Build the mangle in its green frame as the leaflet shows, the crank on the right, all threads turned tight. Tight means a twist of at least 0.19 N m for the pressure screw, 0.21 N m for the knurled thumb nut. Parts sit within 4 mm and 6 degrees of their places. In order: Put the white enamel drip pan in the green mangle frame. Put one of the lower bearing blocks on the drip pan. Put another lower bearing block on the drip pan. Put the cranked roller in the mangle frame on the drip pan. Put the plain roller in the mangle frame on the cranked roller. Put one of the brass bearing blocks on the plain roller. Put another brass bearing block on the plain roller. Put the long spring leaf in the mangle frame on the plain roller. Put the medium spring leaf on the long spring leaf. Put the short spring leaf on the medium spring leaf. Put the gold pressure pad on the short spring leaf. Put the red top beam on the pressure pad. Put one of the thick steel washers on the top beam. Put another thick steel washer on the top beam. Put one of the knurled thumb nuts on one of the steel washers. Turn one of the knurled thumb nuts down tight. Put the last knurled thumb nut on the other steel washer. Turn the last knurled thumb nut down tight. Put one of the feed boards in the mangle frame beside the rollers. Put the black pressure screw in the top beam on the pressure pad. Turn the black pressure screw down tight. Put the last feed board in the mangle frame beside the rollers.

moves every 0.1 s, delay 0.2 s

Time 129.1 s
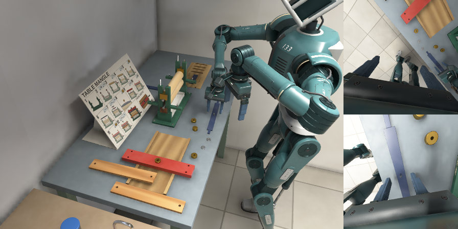C537 R553728558497600500404497528053e569654630 L557663474499600500474499596110e599624414

R500520500e500507496
R500520500
R499512500
R500506501
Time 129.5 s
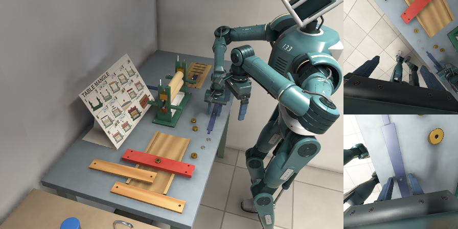C537 R553733558497600500404497528041e569656629 L557663474499600500474499596110e599623414

hold
hold
R501502500500500500476
hold
hold
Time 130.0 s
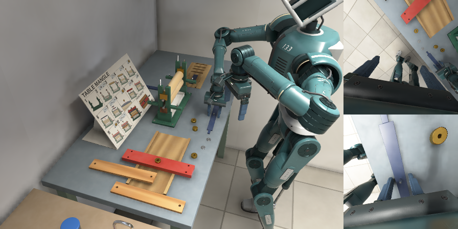C537 R553735558497600500404497528040e569657629 L557663474499600500474499596110e599624414

hold
hold
hold
R499495501
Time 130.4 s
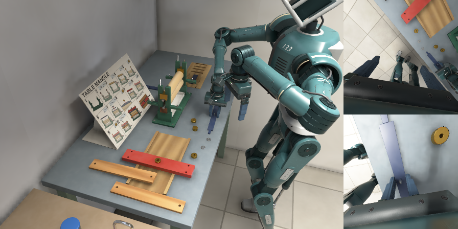C537 R553735558497600499404497528028e569657629 L557663474499600500474499596110e599624414

R499486500
R500472499
R501460501
R501451504
R501447507
